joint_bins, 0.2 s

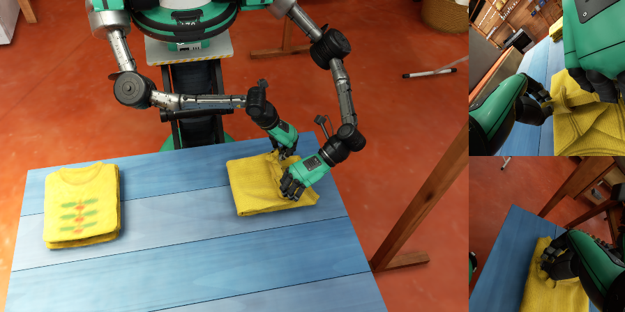R joints 62 -5 -74 76 53 -67 -2, 405 219 67, -5 -12 -99, 26 96 -13, 0, tips 15 43 123, 20 57 125, 4 55 125, -13 51 122, -28 52 110. L joints 46 44 -39 72 104 -68 -73, 552 214 68, 7 -25 -97, -25 93 -25, 2, tips 16 -42 122, 20 -59 125, 4 -59 125, -13 -52 122, -27 -55 109. Torso joints 253. Base. Camera 1113 -51 988, -60 11 -79, 18 98 1

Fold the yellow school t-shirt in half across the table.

135 124 117 118 136 137 129 0 128 128 128 128 128 128 128 128 128 128 128 128 128 128 128 127 126 129 120 130 127 119 0 128 128 128 128 128 128 128 128 128 128 128 128 128 128 128 128 128 128 128
